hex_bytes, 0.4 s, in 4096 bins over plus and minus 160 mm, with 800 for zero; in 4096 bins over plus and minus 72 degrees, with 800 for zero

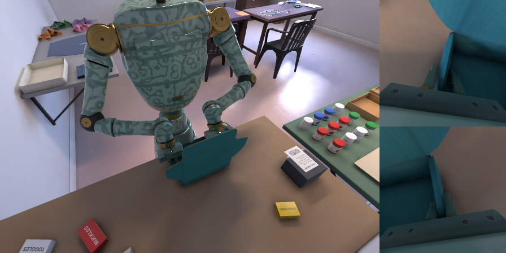R -78 701 392, 23 85 -47, -91 2 -41, 12. L 135 691 485, 23 85 -47, -91 1 -42, 29. Base. Camera 723, -2 72 69, 100 2 0

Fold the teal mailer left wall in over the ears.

800800800800800800E457F57FB7FC7F3806800EB2800800800
